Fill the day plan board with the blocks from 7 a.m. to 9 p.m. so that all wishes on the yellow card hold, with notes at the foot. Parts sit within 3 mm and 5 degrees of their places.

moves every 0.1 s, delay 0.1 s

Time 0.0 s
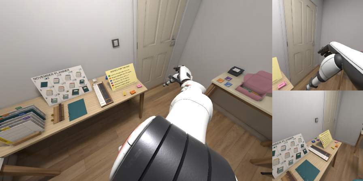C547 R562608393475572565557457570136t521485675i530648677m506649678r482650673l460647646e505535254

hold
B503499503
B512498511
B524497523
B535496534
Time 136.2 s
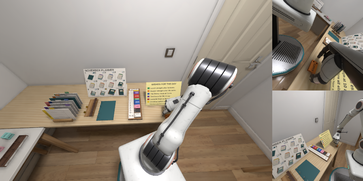C547 R570685354499600500401499487047t521519676i521612678m509562606r486557594l470555584e556547311

R500508499t500509500i500496500
R499505499t500507500i500496500
Rt500502500i500497500
Rt501504499i501493499m500500499r500500499
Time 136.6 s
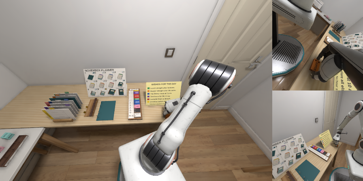C547 R570689354499600500401499487034t521528677i521605678m509562606r486557594l470555584e557548313

Rt501519496i502479496m500500496r500500496l500501497
Rt502533492i504468492m500499495l501500496
Rt502530493i504471493m500500495r500500496l501501496
Rm500500495r500500496l501501496
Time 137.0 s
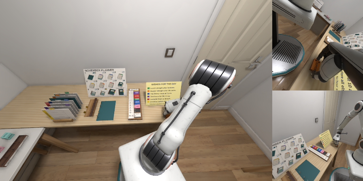C547 R570689354499600500401499487031t521529676i522602677m509561600r486557590l470556581e557548313

R499498500t502524495i502477495m500500496r500500496
R498488500t502522496i502480496m500500496r500501496l500501497
R494477501t502520496i502481496m500500496r500501496l500501497
R481471503t502518497i502483497m500500496r499501496l500501497
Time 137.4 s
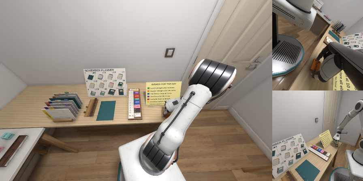C547 R569684354500600500401500487031t521529676i522603678m509562595r486558585l470557576e554545310

R466471506t501516497i501485497m500500496r499501496l500501497
R453477509t501514498i501486498m500501496r499501497l500501497
R444484511t501513498i501487498r500502497l500501498
R440491512m500502498
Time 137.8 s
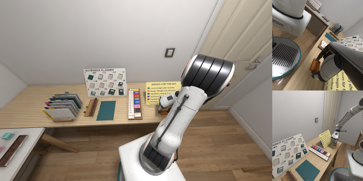C547 R551674358501600500401501487032t522529676i522603678m509563590r486559581l469559573e542539304

R439495512500501501500t501512498i501488498r500502499
R440499512500502502500t501510498i501489498
R439501512501503502500i501490499
R442503512501504502500t500509499i501491499
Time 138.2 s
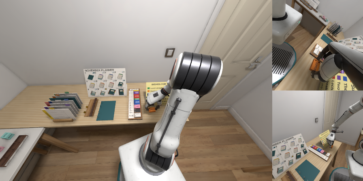C547 R525673363501600500401501489033t522529676i521603678m509564589r486561580l469559573e532536303

R443505511500503502500t500511498i501490498
R451507510500503502500t500510499
R459510508501503502500t500509499
R472513505501503502500t500511498
